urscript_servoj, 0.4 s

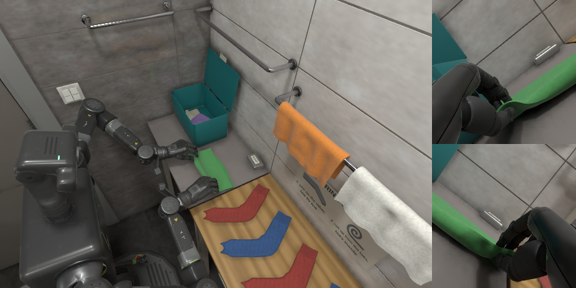R joints 56 14 -79 114 -23 -82 73, 499 76 871, 65 15 -75, 73 17 67, 1, tips 13 42 122, 21 58 125, 4 58 126, -12 51 121, -28 55 109. L joints 88 75 -113 131 -26 -53 108, 499 261 873, 66 -8 -75, -74 10 -67, 1, tips 18 -42 123, 21 -59 125, 4 -56 124, -13 -53 122, -28 -55 109. Torso joints 215. Base. Camera 258 -457 1755, 31 61 -73, 90 -44 0
servoj([0.9780, 0.2434, -1.3754, 1.9942, -0.4016, -1.4260, 1.2804]) # right
rq_move(252) # right
set_thumb([0.013, 0.042, 0.122]) # right
set_index([0.021, 0.058, 0.125]) # right
set_middle([0.004, 0.058, 0.126]) # right
set_ring([-0.012, 0.051, 0.121]) # right
set_little([-0.028, 0.055, 0.109]) # right
servoj([1.5428, 1.3100, -1.9768, 2.2925, -0.4486, -0.9211, 1.8887]) # left
rq_move(253) # left
set_thumb([0.018, -0.042, 0.123]) # left
set_index([0.021, -0.059, 0.125]) # left
set_middle([0.004, -0.056, 0.124]) # left
set_ring([-0.013, -0.053, 0.122]) # left
set_little([-0.028, -0.055, 0.109]) # left
set_torso([0.215])
set_base([0.000, 0.000, 0.0000])

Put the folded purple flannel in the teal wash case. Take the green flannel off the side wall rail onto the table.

servoj([0.9685, 0.2421, -1.3804, 2.0061, -0.4139, -1.4383, 1.2793]) # right
rq_move(255) # right
set_thumb([0.016, 0.054, 0.117]) # right
set_index([0.020, 0.049, 0.121]) # right
set_middle([0.004, 0.052, 0.123]) # right
set_ring([-0.012, 0.052, 0.121]) # right
set_little([-0.027, 0.055, 0.109]) # right
servoj([1.5303, 1.3161, -1.9796, 2.3020, -0.4661, -0.9294, 1.8934]) # left
rq_move(255) # left
set_thumb([0.017, -0.056, 0.117]) # left
set_index([0.020, -0.048, 0.121]) # left
set_middle([0.004, -0.054, 0.123]) # left
set_base([0.000, 0.000, 0.0003])
